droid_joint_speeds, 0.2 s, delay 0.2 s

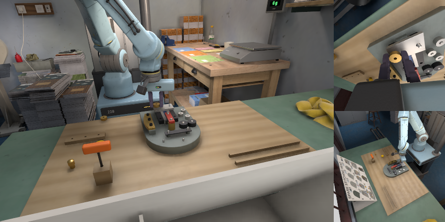R joints 23 33 55 131 -58 45 -110, 407 127 76, 0 0 -100, 26 97 0, 24. Torso joints 506. Camera 1021 46 349, -88 19 -44, 23 97 -4

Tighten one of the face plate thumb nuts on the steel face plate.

[-0.36, -0.19, -0.44, 0.02, 0.46, -0.23, 1.79, 1.00, 0.000]
